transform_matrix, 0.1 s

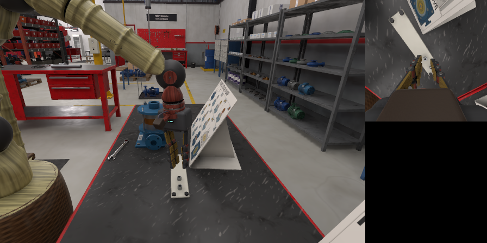R 612 -51 78, 9 1 -100, 83 -55 7, 25. Camera 552 -614 435, 11 93 -36, 99 -12 1
matrix: 0.551 0.830 0.089 0.612 0.833 -0.554 0.008 -0.051 0.056 0.069 -0.996 0.078; gripper: 0.025

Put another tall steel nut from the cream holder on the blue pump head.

matrix: 0.545 0.838 0.016 0.612 0.838 -0.545 0.004 -0.054 0.012 0.012 -1.000 0.062
